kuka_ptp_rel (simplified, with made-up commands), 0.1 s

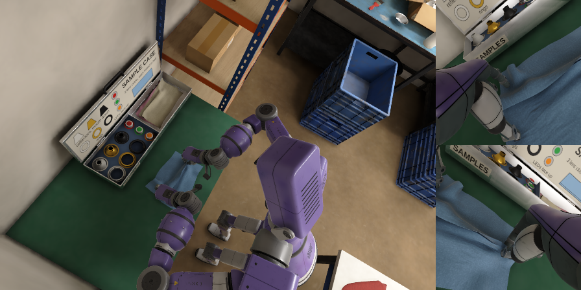R joints 80 55 -85 129 21 -78 84, 438 -156 27, 2 0 -100, 100 -5 2, 0, tips 15 41 124, 16 56 126, 7 45 63, -10 43 56. L joints 93 31 -100 118 -154 82 -86, 450 26 14, 1 0 -100, -100 4 -1, 55, tips 7 0 124, 21 -94 125, 6 -45 64, -10 -42 56. Torso joints 441. Base. Camera 395 263 1175, -4 -45 -89, -87 -42 25

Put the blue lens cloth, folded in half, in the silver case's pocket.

L: PTP_REL {A1 0.19, A2 0.05, A3 0.13, A4 0.23, A5 0.25, A6 0.19, A7 -0.05}
L: GRIP(54.9)
